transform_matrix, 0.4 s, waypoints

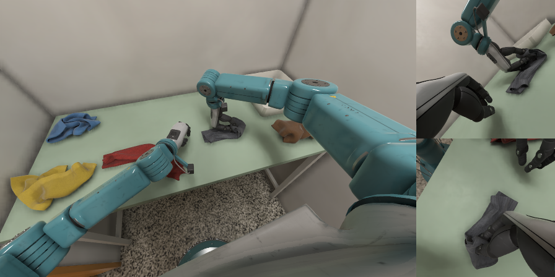R 515 -285 835, -28 -77 -58, 20 54 -82, 3, tips 15 32 126, 22 50 126, 3 51 126. L 527 -86 847, 42 -27 -87, -73 47 -50, 8, tips 15 -35 124, 21 -58 125, 4 -58 125. Base. Head -22 52. Camera 158 -28 1305, 57 -23 -79, -38 -93 0
right matrix: -0.941 0.198 -0.276 0.515 0.340 0.540 -0.770 -0.285 -0.004 -0.818 -0.576 0.835; gripper: 0.003; thumb: 0.015 0.032 0.126; index: 0.022 0.050 0.126; middle: 0.003 0.051 0.126
left matrix: -0.543 -0.728 0.419 0.527 -0.840 0.471 -0.270 -0.086 0.000 -0.498 -0.867 0.847; gripper: 0.008; thumb: 0.015 -0.035 0.124; index: 0.021 -0.058 0.125; middle: 0.004 -0.058 0.125
base: 0.000 0.000 0.000
head: -0.385 0.908

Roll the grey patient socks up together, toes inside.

right matrix: -0.941 0.198 -0.275 0.513 0.339 0.540 -0.770 -0.288 -0.004 -0.818 -0.576 0.840; gripper: 0.014; thumb: 0.015 0.032 0.125; index: 0.021 0.063 0.126; middle: 0.004 0.061 0.126
left matrix: -0.543 -0.728 0.419 0.527 -0.840 0.471 -0.271 -0.086 0.000 -0.499 -0.867 0.848; gripper: 0.007
head: -0.382 0.908
